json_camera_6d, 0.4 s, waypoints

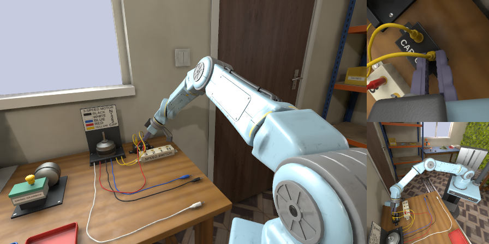R -184 79 884, -63 71 31, 7 -34 94, 10. Base. Camera 431, -3 -94 -35
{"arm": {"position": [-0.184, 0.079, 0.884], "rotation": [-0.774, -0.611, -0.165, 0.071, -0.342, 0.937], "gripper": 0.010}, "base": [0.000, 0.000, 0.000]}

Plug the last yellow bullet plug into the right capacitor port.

{"arm": {"position": [-0.184, 0.092, 0.889], "rotation": [-0.777, -0.609, -0.162, 0.070, -0.338, 0.938], "gripper": 0.005}, "base": [0.000, 0.000, 0.000]}
